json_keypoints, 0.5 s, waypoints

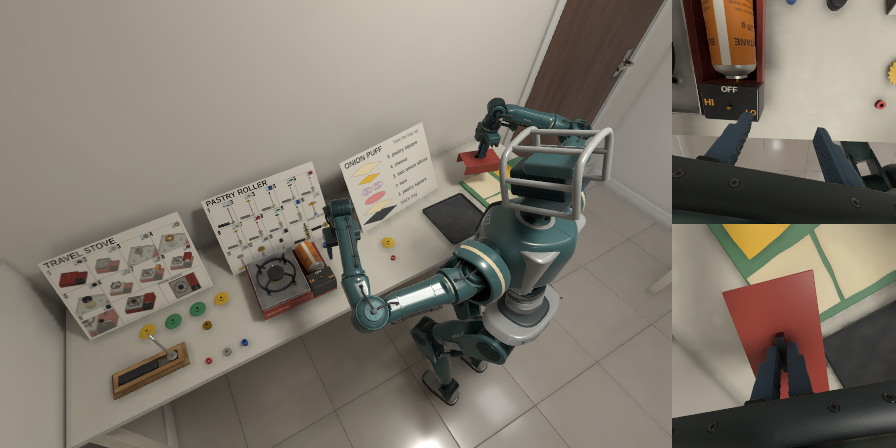R 390 -349 167, 1 -1 -100, -85 53 -1, 9. L 401 397 162, 1 0 -100, -40 -92 -1, 69. Base. Camera -129 813 1101, 52 -39 -76, -64 -76 -5
{"right": {"points": [389.0, -347.6, 287.2, 402.7, -356.4, 167.4, 377.9, -341.0, 167.0]}, "left": {"points": [400.2, 396.6, 281.5, 383.4, 356.1, 161.2, 419.3, 437.6, 161.8]}, "base": [0.0, 0.0, 0.000]}

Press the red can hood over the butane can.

{"right": {"points": [352.6, -203.2, 278.1, 361.8, -208.6, 158.1, 344.8, -198.1, 158.0]}, "left": {"points": [400.3, 396.6, 281.6, 383.5, 356.2, 161.3, 419.4, 437.7, 161.9]}, "base": [0.0, -0.1, -0.001]}
